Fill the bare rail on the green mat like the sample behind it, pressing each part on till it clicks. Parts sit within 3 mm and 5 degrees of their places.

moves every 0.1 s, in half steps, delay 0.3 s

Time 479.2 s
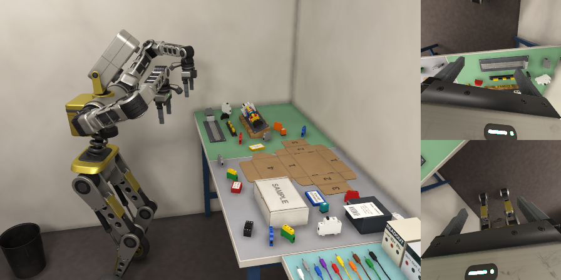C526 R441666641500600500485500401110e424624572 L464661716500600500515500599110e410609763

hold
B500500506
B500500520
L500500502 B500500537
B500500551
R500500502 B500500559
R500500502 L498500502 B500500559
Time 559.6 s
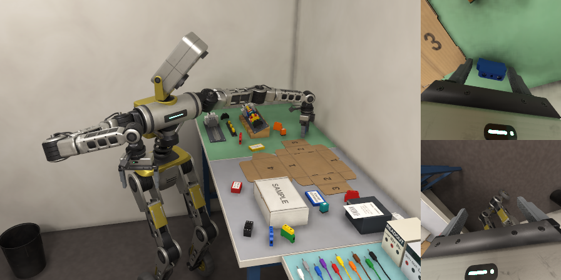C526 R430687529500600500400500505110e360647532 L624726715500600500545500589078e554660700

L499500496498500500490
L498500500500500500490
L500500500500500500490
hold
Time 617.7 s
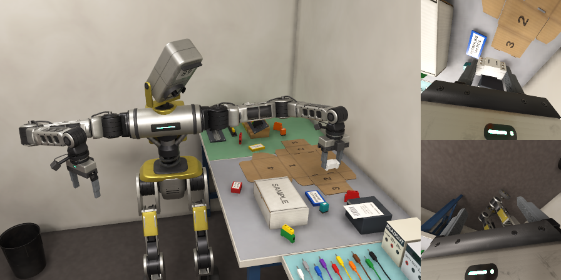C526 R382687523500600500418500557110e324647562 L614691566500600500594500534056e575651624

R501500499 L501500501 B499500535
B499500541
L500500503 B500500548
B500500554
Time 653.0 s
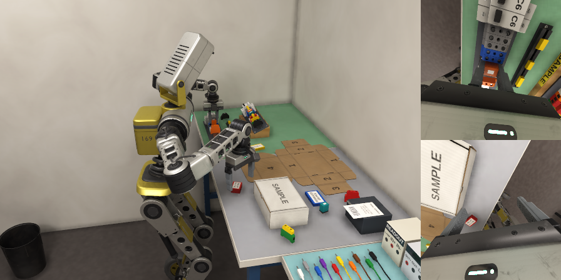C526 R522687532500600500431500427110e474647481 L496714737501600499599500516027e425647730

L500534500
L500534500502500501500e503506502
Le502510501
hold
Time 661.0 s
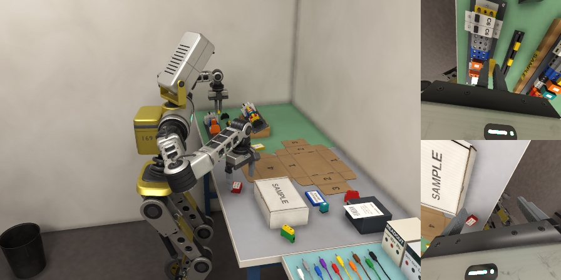C526 R522687533500600500431500427110e474647481 L500700746500600499599500517011e429646733

hold
hold
L501516498
L501532498
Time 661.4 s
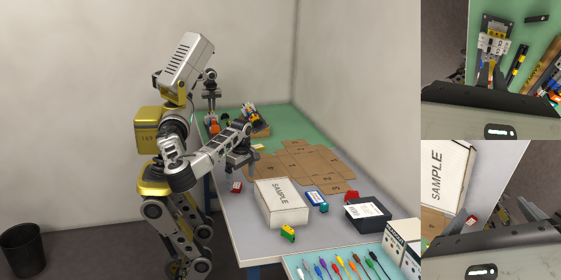C526 R522687533500600500431500427110e474647481 L493700751500600500599500517011e424645730

L500538500
L500534500
L500526500
L500520500
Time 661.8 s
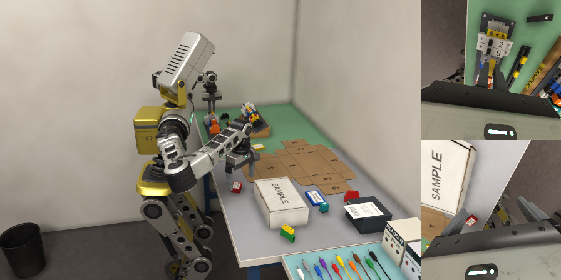C526 R522687533500600500431500427110e474647481 L493706751500600499599500517011e424646730

hold
L500502500
hold
hold
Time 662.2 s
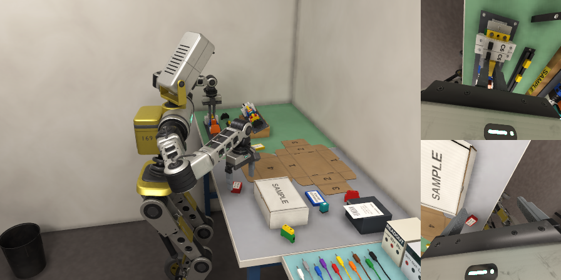C526 R522687533500600500431500427110e474647481 L493710751500600500599500517011e425646730

L500508500
L500516500
L500520500e503512502
L500522500e502508501
L500528500e502502501
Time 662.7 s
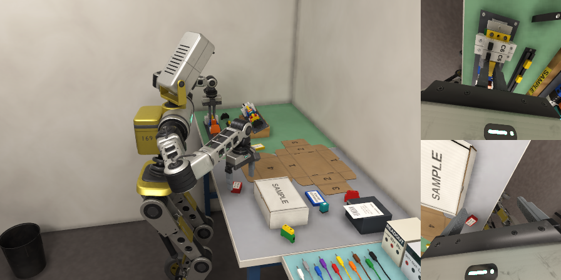C526 R522687533500600500431500427110e474647481 L493712751500600500599500517011e425646730

L500532500
L500534500
hold
hold
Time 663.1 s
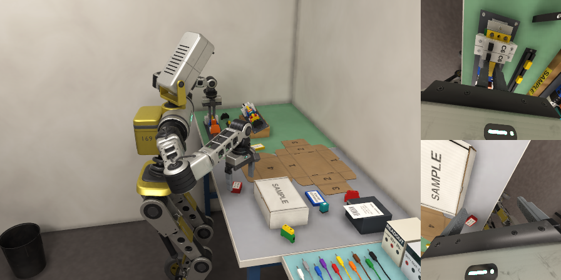C526 R522687532500600500431500427110e474647481 L493712751500600500599500517011e425646731

L500516500
L500500500
L500496500
hold
hold
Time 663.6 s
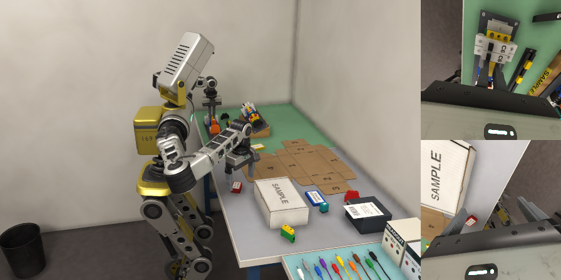C526 R522688533500600500431500427110e474647481 L493712751500600500599500517011e425647730

hold
L500496500500500500510
hold
hold
hold
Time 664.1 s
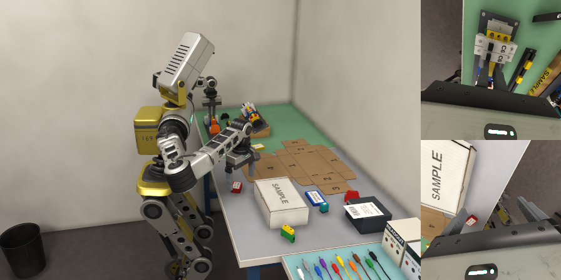C526 R522687533500600500431500427110e474647481 L493712751500600500599500517011e425646730

L504482495499500502540
L512450484500500500540
L527442463500494500527
L544460436500480500500e529506514
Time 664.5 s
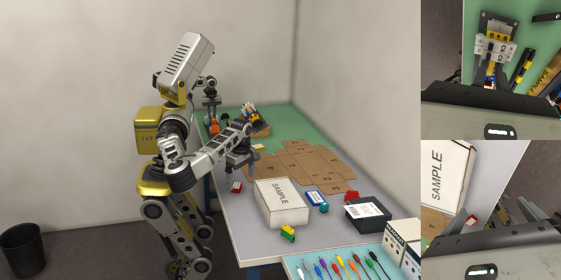C526 R522687533500600500431500427110e474647481 L493711751500600500599500517021e425646730

L557482422500458500500
L557494425500432500500
L557500422499420502500
L566502409499422502500
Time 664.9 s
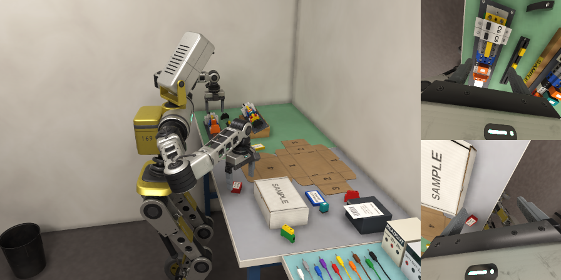C526 R522687533500600500431500427110e474647481 L499701743500600500597500524078e428646732

L568500406500424500500
L564500413500420500500
L558504421500422500500
L555508424500434500500
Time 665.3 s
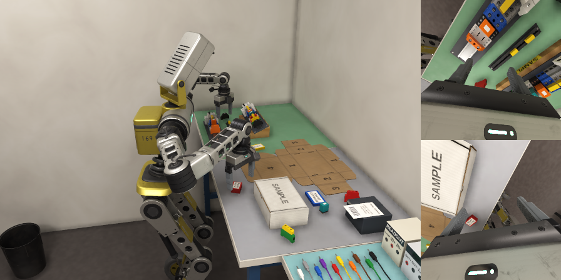C526 R522687533500600500431500427110e474647481 L513700725500600500571500571078e442647737

L552516432498456499500
L543528445498480499500
L527528463
L510514483
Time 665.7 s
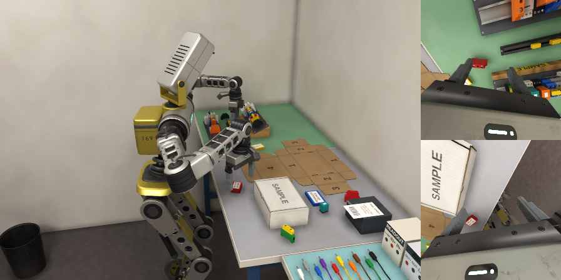C526 R522687533500600500431500427110e474647481 L529702705500600500519500598078e468653739

hold
L500500500
hold
L502514501
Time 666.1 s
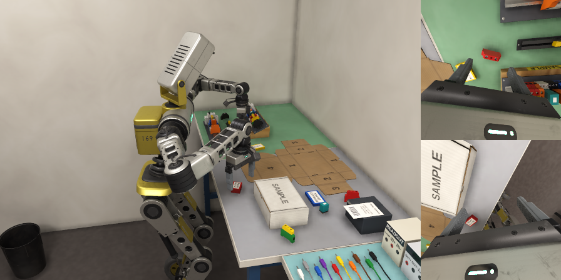C526 R522687533500600500431500427110e474647481 L534706698500600500514500599078e474655738

L500540503500502500500
L500560503
L500570500500502500500
L500566500
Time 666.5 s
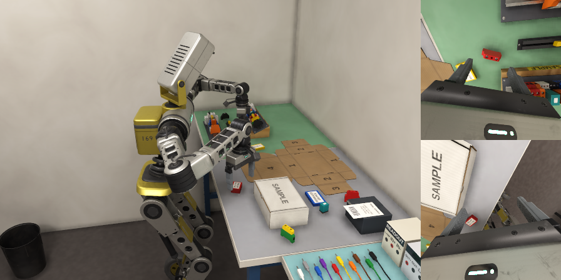C526 R522687533500600500431500427110e474647481 L534707698500600500514500599078e473655738

L500556500
L500536500
L500514500
L500502500
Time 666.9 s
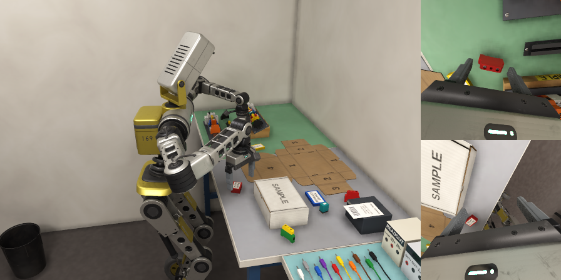C526 R522687533500600500431500427110e474647481 L534721699500600500516500599078e474657738

hold
L500500500500500500460
L500500500500500500460
L500500500500500500460
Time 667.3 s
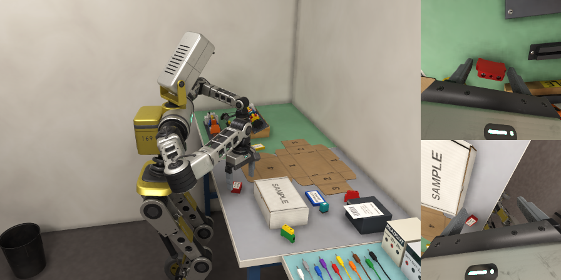C526 R522687533500600500431500427110e474647481 L534726699500600500516500599078e475658738

L500500500500500500490
L500500500500500500490
L500500500500500500490
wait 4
L496462502
L490424507
L471408519
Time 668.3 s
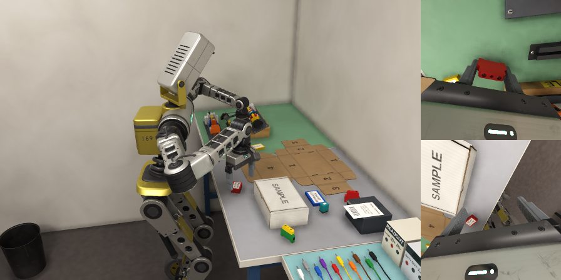C526 R522687533500600500431500427110e474647481 L534726699500600500516500599055e475658738

L454414529500506500500
L448438531500536500500
L450468531502568501500e440482504
L452486532502582501500e437490501
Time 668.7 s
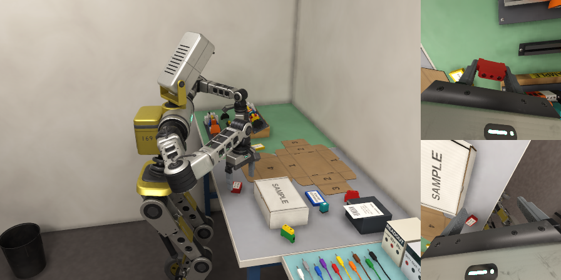C526 R522687533500600500431500427110e474647481 L531713701500600500516500599055e469654739

L449494532500586500500
L449498532500588500500
L449502532499588502500
L446504533500578503500
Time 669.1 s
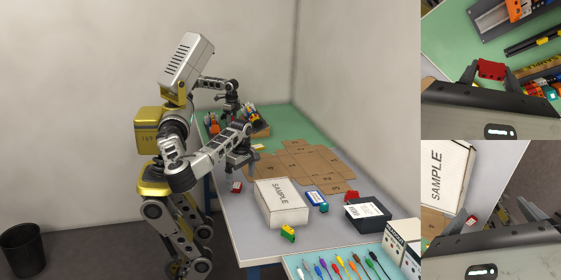C526 R522687533500600500431500427110e474647481 L519703707500600500556499583055e454650739

L445508534500564500500e428490480
L449518532500538500500e437496478
L458526527500514500500
L474520516
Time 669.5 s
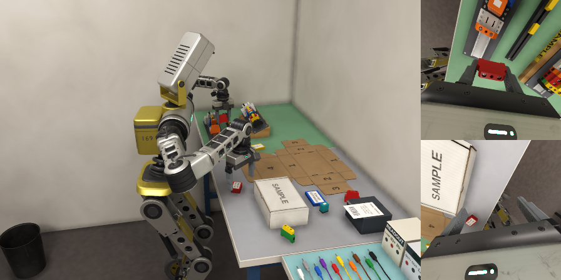C526 R522687533500600500431500427110e474647481 L506704715500600500596500528055e435646735

hold
hold
hold
L502520501
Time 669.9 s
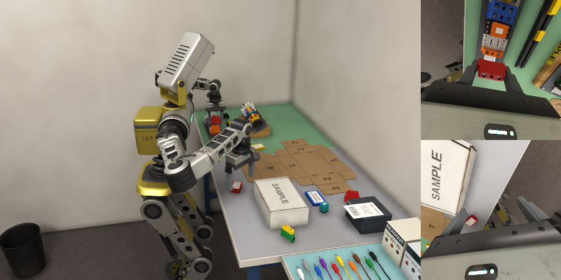C526 R522687533500600500431500427110e474647481 L498708720500600499599500516055e428645732

L502540501503500500500
L500548503
L499548502
L500544503
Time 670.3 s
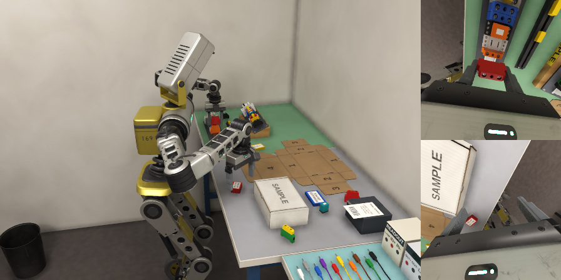C526 R522687533500600500431500427110e474647481 L498711720500600500599500517055e429644732

L500538503
L500530500
L500522500
L500524500
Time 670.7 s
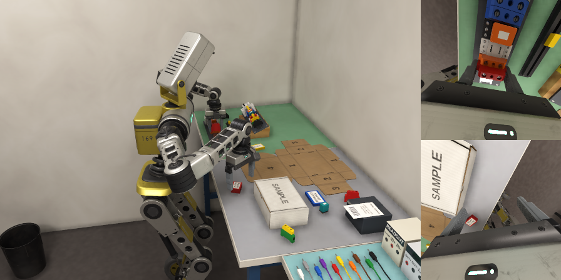C526 R522687533500600500431500427110e474647481 L498720720500600501599500516055e431644733

L500532500
hold
hold
hold
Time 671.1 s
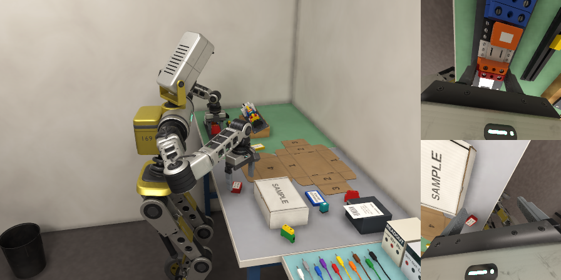C526 R522687532500600500431500427110e474647481 L498724720500600502599499517055e432644734

L500514500e497508500
L500500500
L500496500
hold
hold
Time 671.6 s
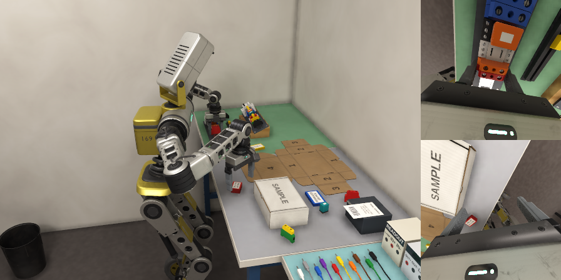C526 R522688532500600500431500427110e474647481 L498724720500600501599500517055e432644733

hold
L500496500500500500514
hold
hold
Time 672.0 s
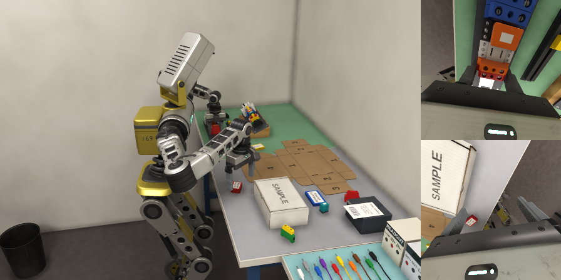C526 R522687533500600500431500427110e474647481 L498724720500600501599500517055e432644733

hold
L500494500
L500462500
L501426498
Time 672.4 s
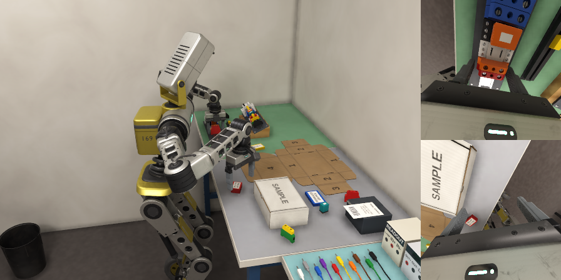C526 R522687533500600500431500427110e474647481 L498723720500600501599500517069e431644733

L501400498e479504492
L502388501499500502460e488508496
L507384508e505508504
L517386517
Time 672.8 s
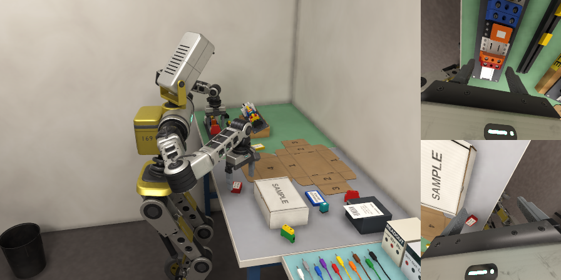C526 R522687533500600500431500427110e474647481 L499708720500600501599499517069e428644732

L538402535
L560424554e565476520
L577458568500498500500e576476518
L582496575
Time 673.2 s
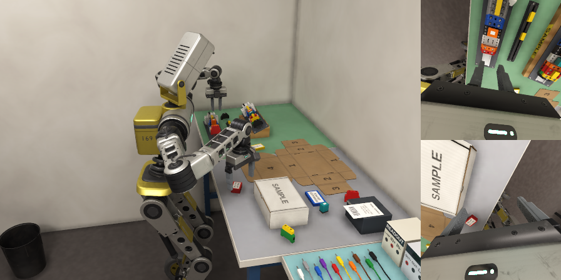C526 R522687533500600500431500427110e474647481 L501686723500600501599500517029e430645733

L569544565500498500500
L550586547500498500500
L526610526
L509616509
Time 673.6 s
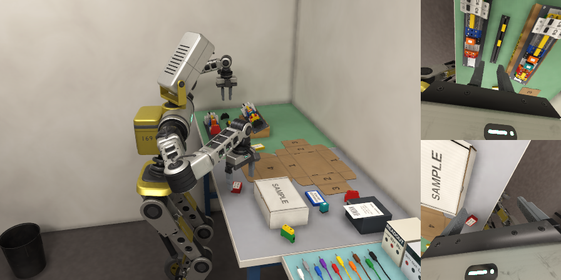C526 R522687533500600500431500427110e474647481 L517680738500600500598500518029e445643737

L500600503
L500576500
L500542500
hold
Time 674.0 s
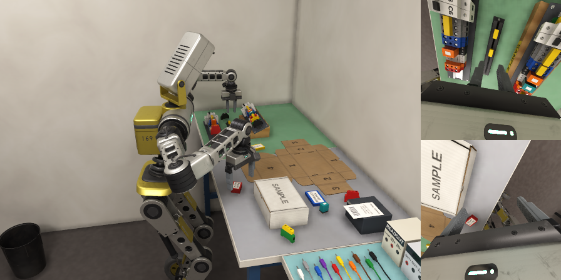C526 R522687533500600500431500427110e474647481 L521706743500600500598500518029e450644738

hold
hold
L499528502
L498554503
L499558504500498500500
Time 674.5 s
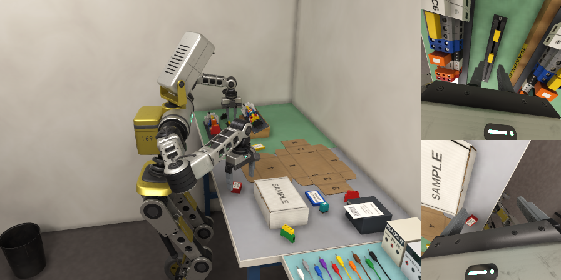C526 R522687533500600500431500427110e474647481 L521711743500600500598500518029e450644738

L500548503
L500528500
hold
hold
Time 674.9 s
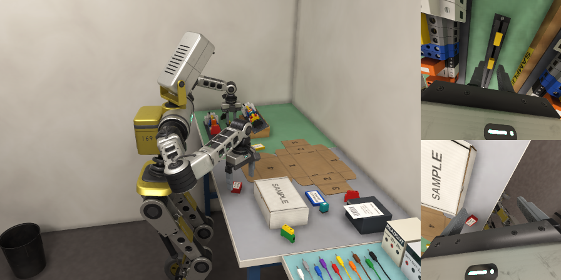C526 R522687533500600500431500427110e474647481 L521721744500600500598500519029e453645739

L500498500500500500471
L500500500
hold
hold
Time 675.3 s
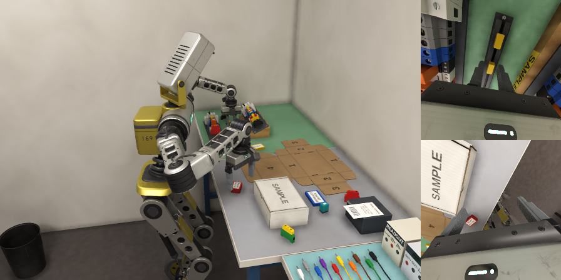C526 R522687533500600500431500427110e474647481 L521724744500600500598500519029e453645739

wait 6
L500460500
L500418500
L498390499
L500384500e484498498
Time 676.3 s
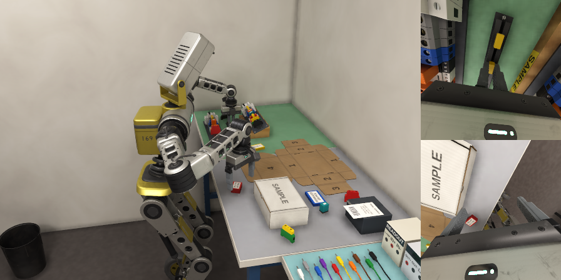C526 R522687533500600500431500427110e474647481 L521723744499600500598501519011e452645739

L501398498e497506500
L500422500e502506501
L500458500
hold
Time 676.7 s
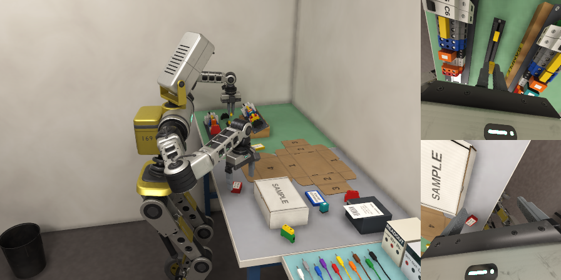C526 R522687533500600500431500427110e474647481 L521699744500600500598500519011e449644738

hold
L500500500
L500500500
B500500505
